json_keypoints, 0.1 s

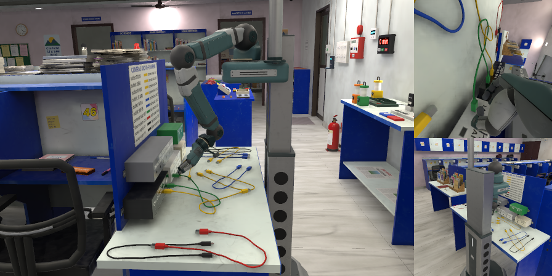R 339 235 64, 78 -1 -63, -1 100 -3, 10, tips 18 29 106, 18 65 108, 6 43 74. Base. Camera 60 1572 546, 11 -96 -24, -99 -11 -3
{"arm": {"points": [245.4, 236.6, 139.6, 338.7, 220.1, 64.4, 338.4, 250.5, 63.6], "thumb": [18.0, 29.0, 106.2], "index": [17.8, 65.4, 107.9], "middle": [6.4, 43.3, 73.8]}, "base": [0.0, 0.0, 0.000]}

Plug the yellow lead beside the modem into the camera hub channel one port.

{"arm": {"points": [221.3, 232.8, 157.0, 315.2, 220.4, 81.8, 313.6, 251.0, 81.0], "thumb": [17.9, 29.0, 106.6], "index": [17.8, 65.6, 108.1], "middle": [6.4, 43.4, 73.7]}, "base": [-0.1, 0.0, 0.000]}
